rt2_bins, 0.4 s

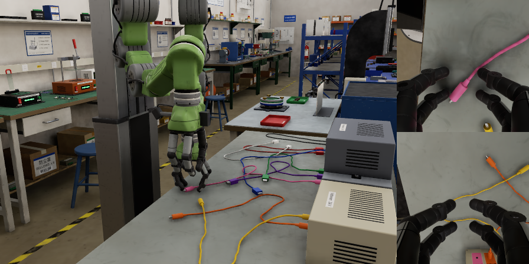R 359 -439 190, 0 0 -100, 0 100 0, 18, tips 18 -17 147, 18 17 147, -18 17 147, -18 -17 147. L 231 -159 16, 0 0 -100, 98 21 0, 38, tips 18 27 146, 18 -27 147, -18 -28 147, -18 28 147. Base. Camera 723 -1170 487, -40 88 -25, 91 41 -2

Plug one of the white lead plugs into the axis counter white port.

0 128 128 128 128 128 128 219 128 128 128 128 128 128 128 128 128 128 128 128 129 127 150 128 128 130 180 128 128 128 128 128 128 128 128 128 128 128 128 128 128 128
